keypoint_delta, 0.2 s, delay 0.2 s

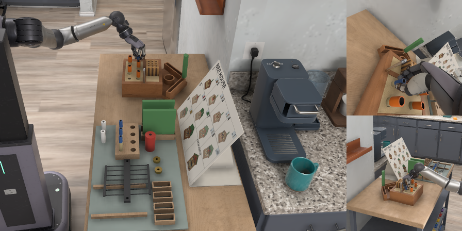R -106 967 1537, 1 100 -5, 93 -2 -36, 6, tips 13 30 105, 20 49 105, 6 49 105, -8 36 47. Base. Camera 1897, 4 65 76, 100 -6 0

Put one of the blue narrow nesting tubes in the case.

R500504500490500504511499496t500493500i500506500m500507500r500499504 B500500500
